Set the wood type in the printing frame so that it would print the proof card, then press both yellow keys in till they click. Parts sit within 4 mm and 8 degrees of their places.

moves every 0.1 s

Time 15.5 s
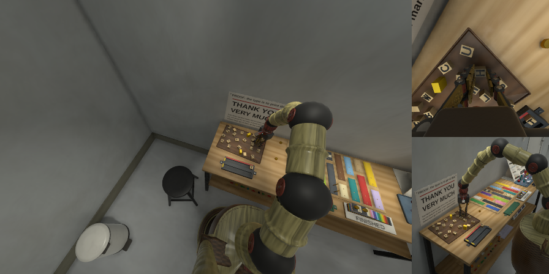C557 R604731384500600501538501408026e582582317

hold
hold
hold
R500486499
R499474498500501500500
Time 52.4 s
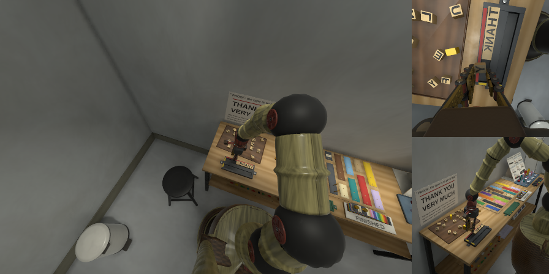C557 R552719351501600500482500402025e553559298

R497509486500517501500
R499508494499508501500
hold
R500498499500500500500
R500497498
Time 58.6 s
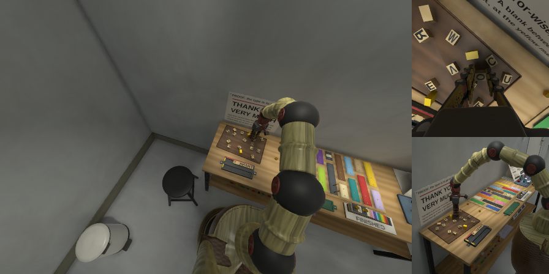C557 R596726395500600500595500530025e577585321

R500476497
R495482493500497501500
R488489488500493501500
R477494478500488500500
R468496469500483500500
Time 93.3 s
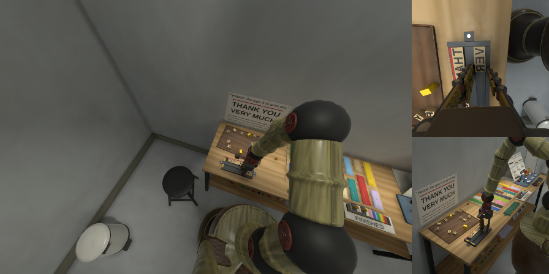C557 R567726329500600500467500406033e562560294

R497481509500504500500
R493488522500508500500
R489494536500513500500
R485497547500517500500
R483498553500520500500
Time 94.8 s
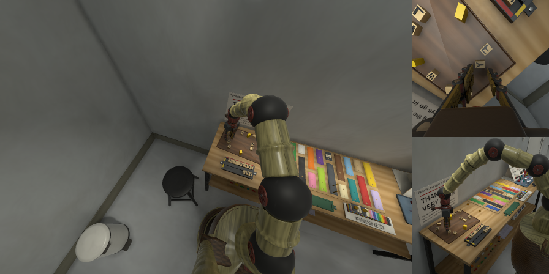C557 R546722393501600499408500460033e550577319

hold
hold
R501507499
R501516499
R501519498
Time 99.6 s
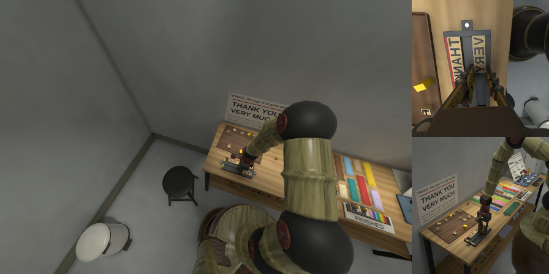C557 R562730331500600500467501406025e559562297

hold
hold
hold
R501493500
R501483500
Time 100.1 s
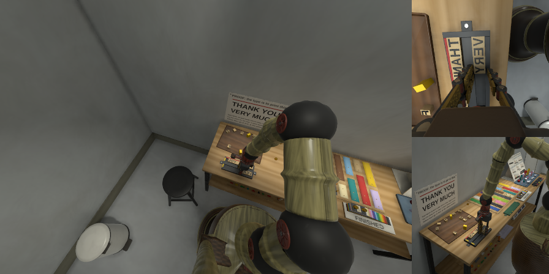C557 R562730331500600500467500406033e559562296

R500478504500499501500
R500482511500497501500
R500489524500494500500
R500494540500490500500
R499497552500487500500
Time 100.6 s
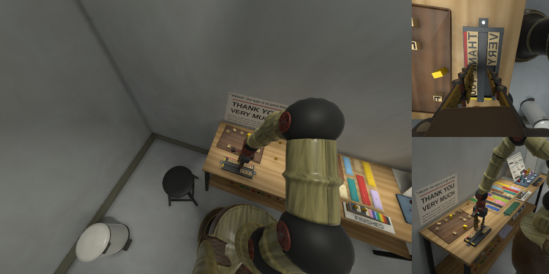C557 R562722342500600500476500403033e558559297

R499498560500485500500
R499498563500484500500
R499498564501484500500
R499498564501484500500
R499498564501484500500
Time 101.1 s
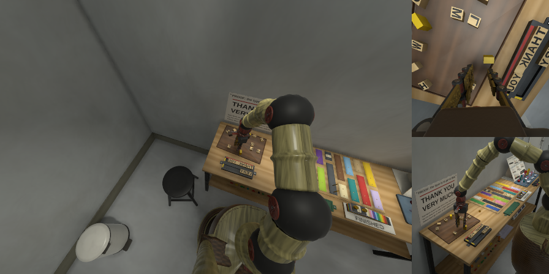C557 R561722376500600499505499400033e558570311

R499498564502484500500
R499498564502484500500
R499498561501485501500
R500498554501486501500
R500498541502489500500
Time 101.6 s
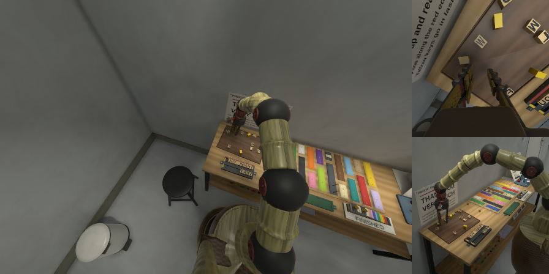C557 R560722406499600499531499405033e557588327

R500497526502493500500
R500497513
R500497504501499500500
hold
R501499499501500500500
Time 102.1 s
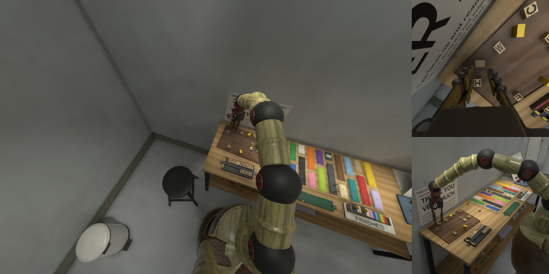C557 R560722417499600499540500408033e557593330

hold
hold
R501508499
R501518498
R500521498
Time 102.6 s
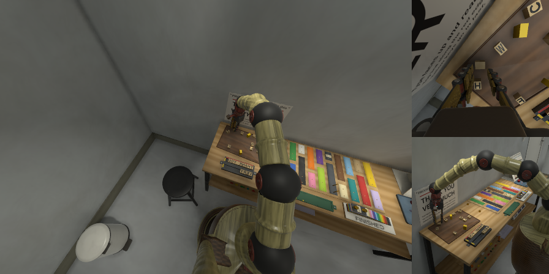C557 R560725417499600500540500408033e557596331

R500514499501500500483
R500507499
R501502498
hold
hold
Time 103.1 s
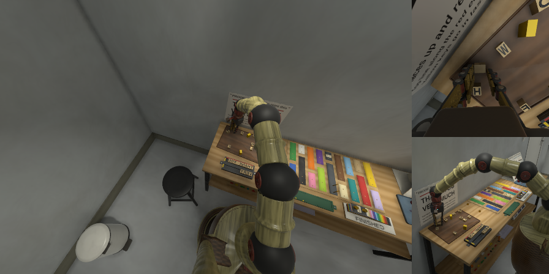C557 R560732417499600501540501408028e557598332

hold
hold
hold
hold
R500486499
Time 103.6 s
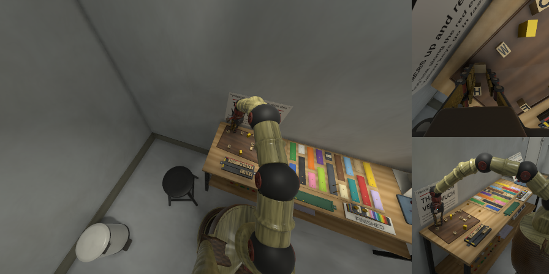C557 R560732417499600501540501408025e557598332

R500474497
R500470491500502500500
R500476480499504500500
R499485466499508500500
R499493453499512500500
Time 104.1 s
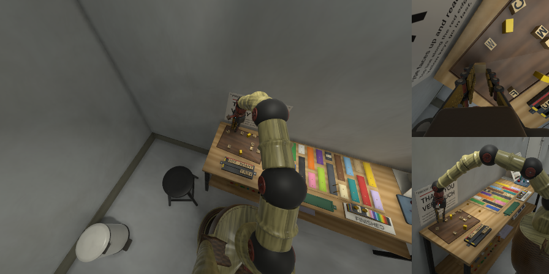C557 R559720409499600501534501406025e557585325

R498497443500514500500
R498497437500515500500
R497498434499516500500
R497498435498516501500
R498499436498516501500
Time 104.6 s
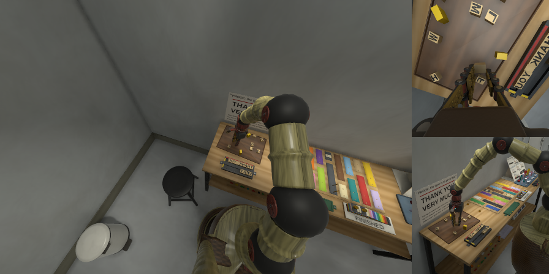C557 R558720377500600501506501400025e556568310

R498499435499516500500
R498499435499516500500
R498498436499516500500
R498498442499515500500
R498499451499513500500
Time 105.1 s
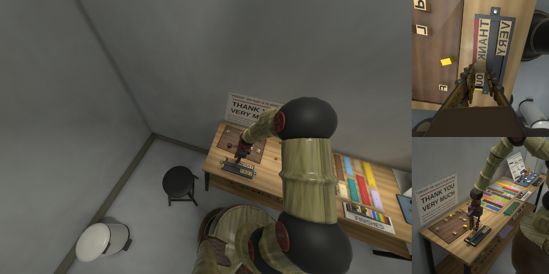C557 R557720346500600501479501402025e555557294

R499505465499509500500
R500510478499505501500
R501508490
hold
hold
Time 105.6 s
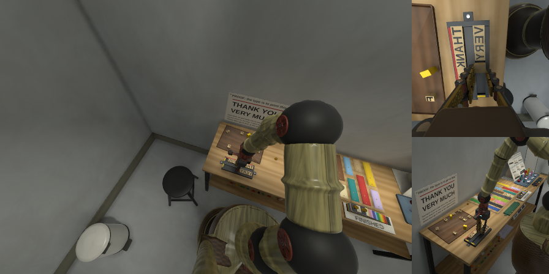C557 R557723333499600500467500406025e555557292

hold
hold
hold
R500506499
R500512499
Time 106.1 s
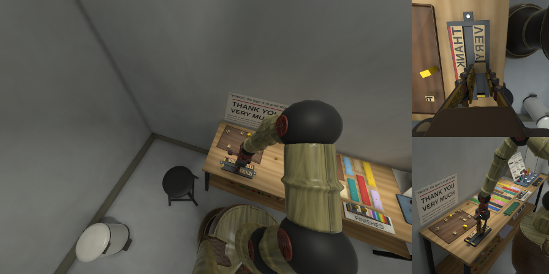C557 R556723333500600500467500405025e555558293

R501513499
R501509499
R502506498
R503504498
R503503498
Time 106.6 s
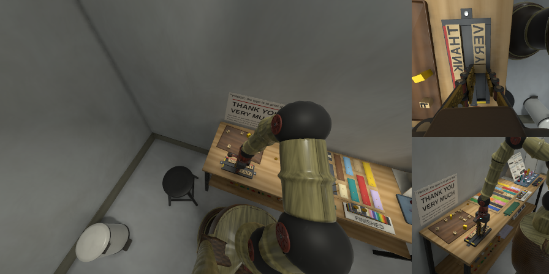C557 R557730333500600500467500405025e556562297

R502501498
R501500498500500499500
hold
hold
hold
R501499499500500500510
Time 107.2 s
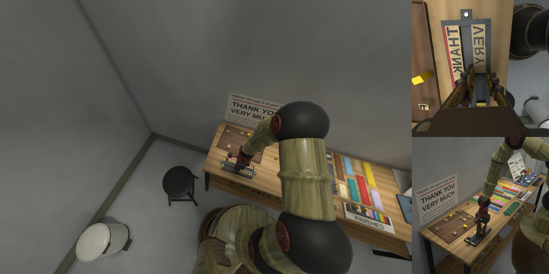C557 R557731332500600500467501405025e556563297

R501499499500500500508
hold
hold
hold
R501498499
R500492498
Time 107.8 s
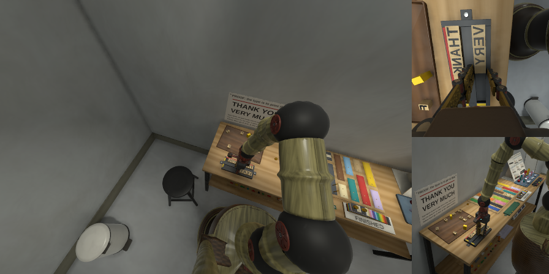C557 R557731333500600500467500405033e556563297

R500482499
R503478502500500500496
R508482507
R515489517
R523494529500499501500
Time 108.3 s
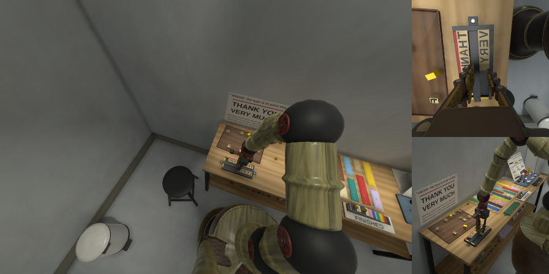C557 R561723337500600500467500405029e558558294

R529497537500498500500
R534498542500498500500
R536498544
R536498544501498499500
R536498544501498499500
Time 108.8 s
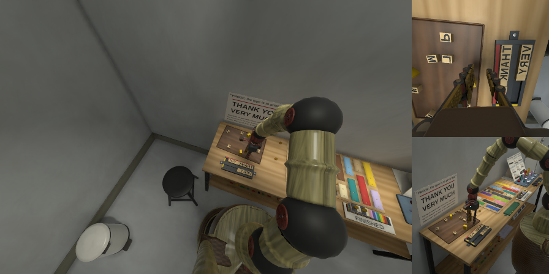C557 R578722359499600500471500404029e567565303

R536498544501498499500
R534498542
R530499538501499500500
R524498529501499500500
R516498518
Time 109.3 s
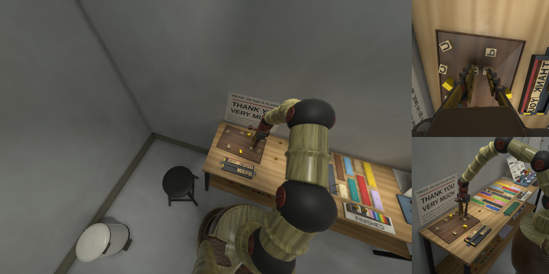C557 R594723380499600500473499404029e576575312

R509497509
hold
hold
hold
hold
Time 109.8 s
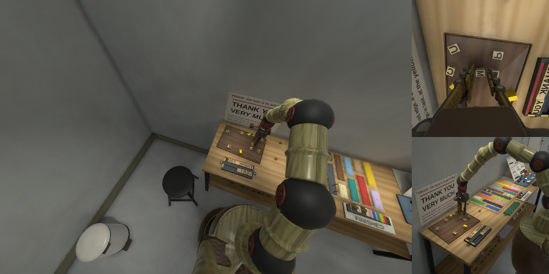C557 R596722383500600500473500404029e577576313

hold
R503503499
R505507498
R504510498
R501511498
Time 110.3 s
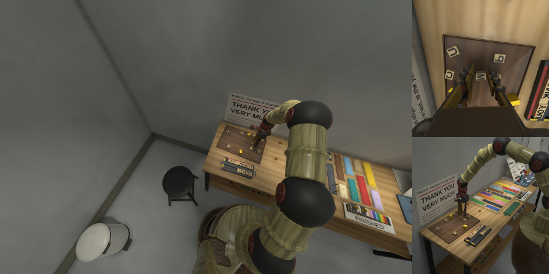C557 R598726383499600500473500404029e578578314

R500513498
R500513499500499499500
R497509500
R494504501500500500500
hold
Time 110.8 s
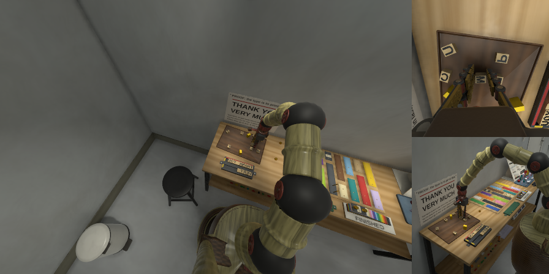C557 R596732383500600500474500403029e577582317

hold
hold
R501498499500500500487
R500499499
R500499499
hold
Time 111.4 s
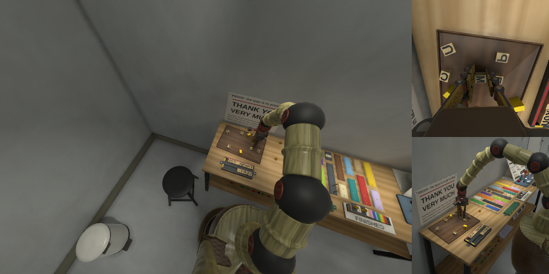C557 R596732383500600500474500403026e577582317

hold
hold
hold
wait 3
R500486499
R500474498500499500500
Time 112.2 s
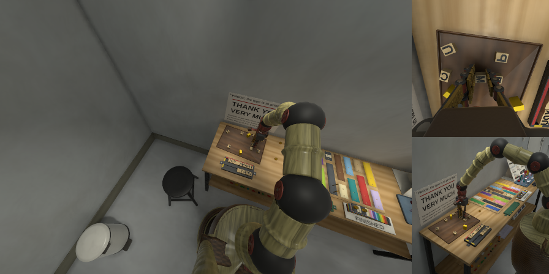C557 R596731383500600500474500403025e577581316

R497471495500494500500
R493477490500486500500
R488486485500475500500
R483493480499465501500
R478498475499457500500
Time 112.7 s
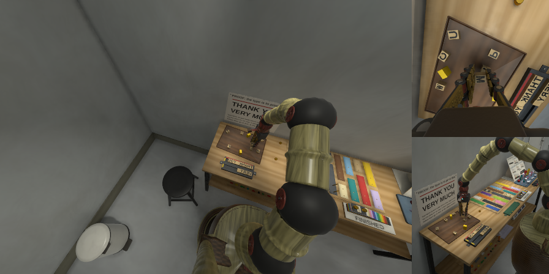C557 R591720377500600500510500400025e573572310

R475498473500452500500
R474498470499450500500
R475498471499450501500
R476499471499450501500
R476499472500450501500
